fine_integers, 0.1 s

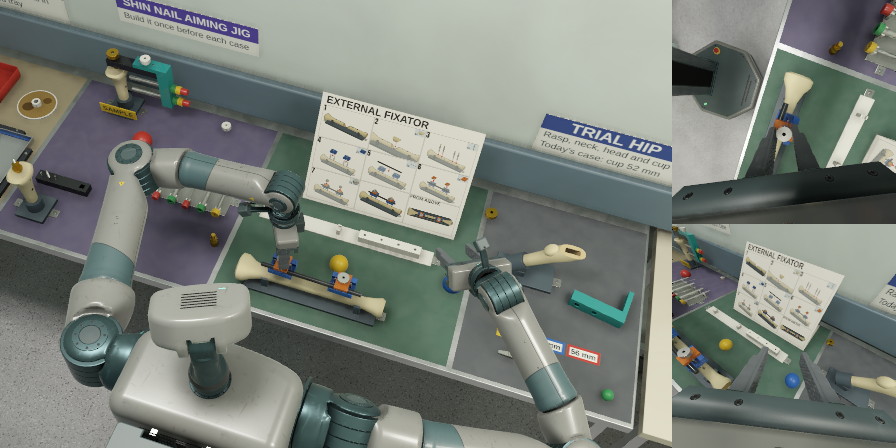R 585 -351 230, 67 37 -64, 48 -88 -1, 58. L 497 28 137, -2 1 -100, 89 46 -1, 27. Base. Camera -350 -272 1635, 54 12 -83, 29 -95 6
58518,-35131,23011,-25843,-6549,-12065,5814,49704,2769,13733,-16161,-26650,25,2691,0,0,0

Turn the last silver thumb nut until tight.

58507,-35131,23016,-25855,-6558,-12064,5814,49727,2734,13749,-16259,-26571,25,4191,-4,8,-3
